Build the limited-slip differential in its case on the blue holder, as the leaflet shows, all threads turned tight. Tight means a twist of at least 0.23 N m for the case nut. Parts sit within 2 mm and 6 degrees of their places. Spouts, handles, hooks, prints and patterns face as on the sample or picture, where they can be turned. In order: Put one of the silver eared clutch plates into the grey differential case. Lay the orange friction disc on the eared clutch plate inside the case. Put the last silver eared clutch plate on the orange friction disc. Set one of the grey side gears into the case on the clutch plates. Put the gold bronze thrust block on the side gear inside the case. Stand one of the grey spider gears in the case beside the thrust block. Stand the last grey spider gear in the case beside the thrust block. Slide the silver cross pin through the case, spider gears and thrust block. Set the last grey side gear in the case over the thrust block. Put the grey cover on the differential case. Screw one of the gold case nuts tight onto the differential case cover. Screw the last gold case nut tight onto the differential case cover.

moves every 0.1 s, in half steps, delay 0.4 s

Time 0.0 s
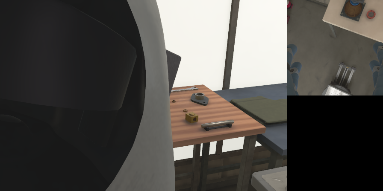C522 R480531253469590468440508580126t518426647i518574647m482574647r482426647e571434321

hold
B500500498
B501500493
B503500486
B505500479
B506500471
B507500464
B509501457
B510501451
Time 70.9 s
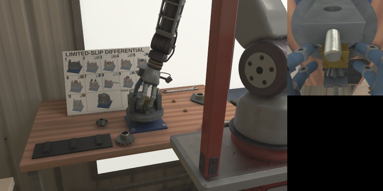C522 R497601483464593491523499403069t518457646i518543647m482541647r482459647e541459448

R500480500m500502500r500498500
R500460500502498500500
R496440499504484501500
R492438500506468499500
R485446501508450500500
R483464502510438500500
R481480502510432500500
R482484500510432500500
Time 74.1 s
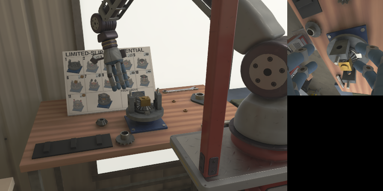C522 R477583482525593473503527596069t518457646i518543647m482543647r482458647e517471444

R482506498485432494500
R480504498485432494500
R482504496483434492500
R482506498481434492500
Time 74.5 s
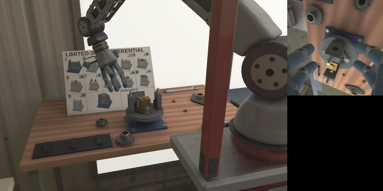C522 R474584482537591480459535584069t518457646i518543647m482543647r482458647e511475442

R482506496482434490500
R482508498482434488500
R484508496480434487500
R484510498481434485500
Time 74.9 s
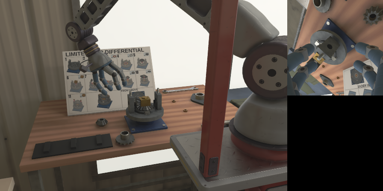C522 R471585482548587491427545552069t518457646i518543647m482543647r482458647e505479439

R484508496481436483500
R484510496480436481500
R486512497480436479500
R486512497480436479500
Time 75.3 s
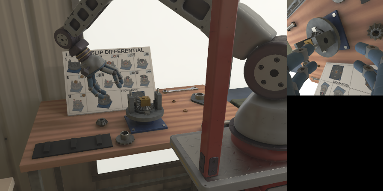C522 R467586481556583503417555508069t518457646i518543647m482543647r482458647e500483435

R486512497481438477500
R486512497481438475500
R486514497481440473500
R489514495482440471500
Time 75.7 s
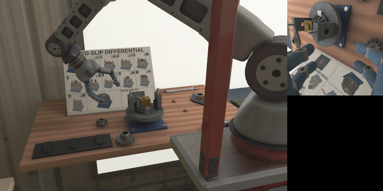C522 R465588481561577519431563464069t518457646i518543647m482543647r482458647e495486431

R490516498482440469500
R491516496483440467500
R491518496483442465500
R491518496486444464500
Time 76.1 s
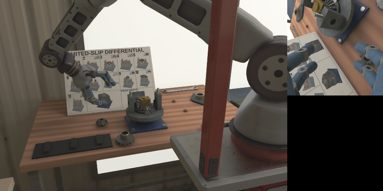C522 R462590481561571535465565432069t518457646i518543647m482543647r482458647e491488427

R492518498486444464500
R495516497486444462500
R495518497488444460500
R495520497491446457500
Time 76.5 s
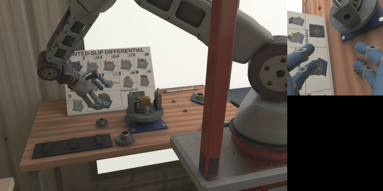C522 R460593481558562552510558419069t518457646i518543647m482543647r482458647e488490422

R495524497492448455500
R497526497494450455500
R497532497496450456500
R497536497497454458500
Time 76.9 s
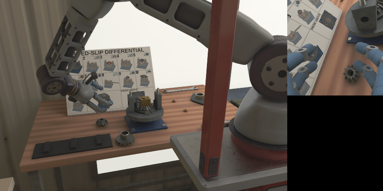C522 R458597481550554568555541427069t518457646i518543647m482543647r482458647e486491418

R498538500499466467500
R498536500499480477500
R498524500500490490500
hold
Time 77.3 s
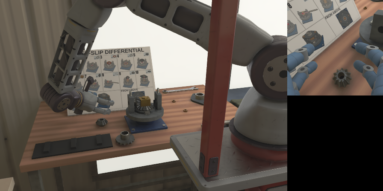C522 R457602481538543582586516452069t518457646i518543647m482543647r482458647e483495415

hold
hold
R500512500
R500528500500502500500
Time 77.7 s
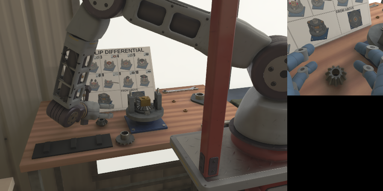C522 R457608481531538587594499467069t518457646i518543647m482543647r482458647e480500414

R502538500
R502538500500502500500
R500532500
R500528500
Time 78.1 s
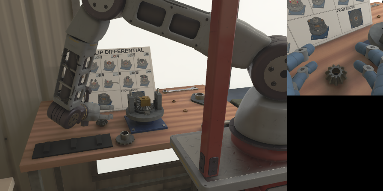C522 R457610481530538587595499468069t518457646i518543647m482543647r482458647e480501414

R500516500
hold
hold
hold
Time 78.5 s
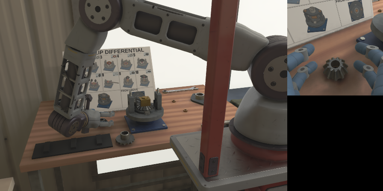C522 R457617481531538587594499466069t518457646i518543647m482543647r482458647e478507415

Rm500487500r500512500
Rm500488500r500511500
Rm500488500r500511500
Rm500489500r500510500
Rm500489500r500510500
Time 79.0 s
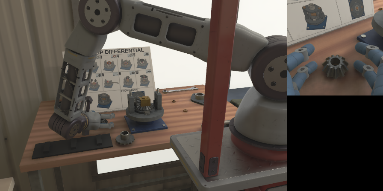C522 R457619481531538587594499466069t518457646i518543647m482543647r482458647e477509415

Rm500489499r500510500
Rm500489498r500511499
Rm500489498
hold
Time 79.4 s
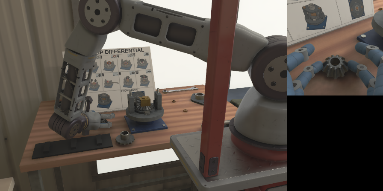C522 R457619481531538587594499466069t518457646i518543647m482530647r482470647e477509415

hold
R500482500
R502464500498504500500
R504440501493520503500
R505432503488536506500
R505432505483552511500
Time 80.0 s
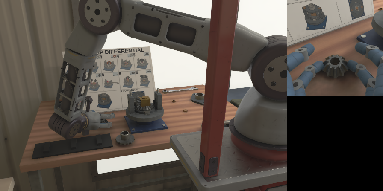C522 R457619481531538587594499466069t518457646i518543647m482529648r482470648e477509415

R509444506481560512500
R511456507480564516500
R513462505482564516500
R515466507485564519500
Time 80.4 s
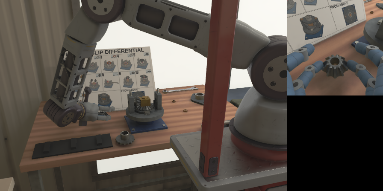C522 R458609481541542581589499455069t518457646i518543647m482529648r482470648e480501415

R515466507487564520500
R519468508491564523500
R521470507493564523500
R523470507495564523500
